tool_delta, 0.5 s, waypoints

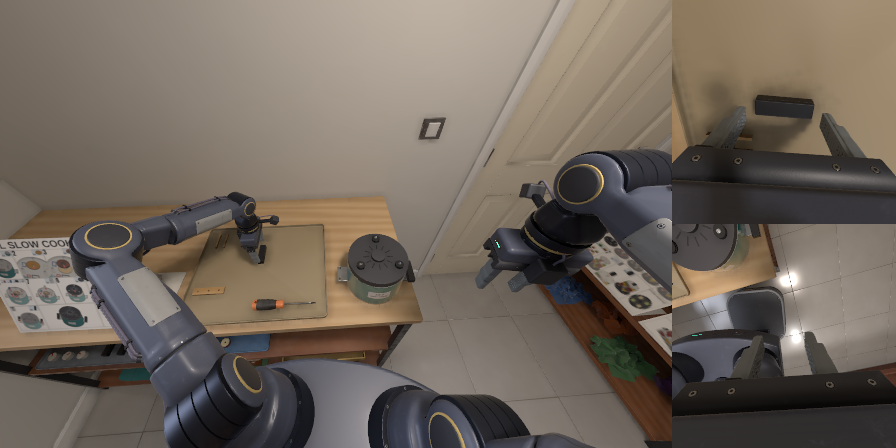R 295 371 197, 0 100 0, 99 0 -11, 48. L -290 685 502, 0 100 0, 7 0 -100, 89. Base. Camera 1593, 0 74 68, 100 0 0

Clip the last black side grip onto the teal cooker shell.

R500500500 L501501521 B500500500
